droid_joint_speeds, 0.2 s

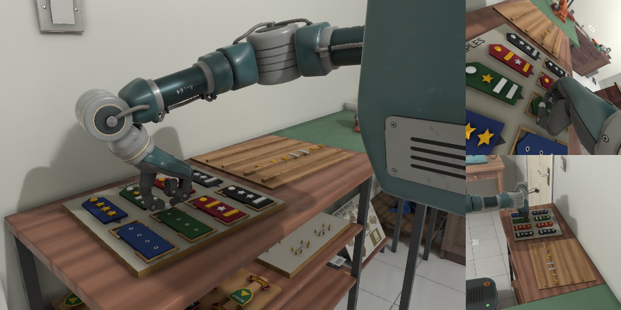R joints 86 -6 -104 73 -94 112 -6, 481 84 880, 0 0 -100, -8 -100 0, 4, tips 17 33 107, 18 58 108, 7 45 62, -10 43 56, -22 42 50. Torso joints 688. Base. Camera -37 399 1175, 70 -65 -30, -68 -73 -1

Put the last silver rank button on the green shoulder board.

[-0.02, 0.01, -0.02, 0.01, -0.01, -0.02, 0.00, 1.00, 0.000, 0.000, 0.000, 0.000, 0.000, 0.000, 0.000, 0.000, 0.000, 0.000, 0.000, 0.000, 0.000, 0.000, 0.000, 0.000, 0.000, 0.000, 0.00]
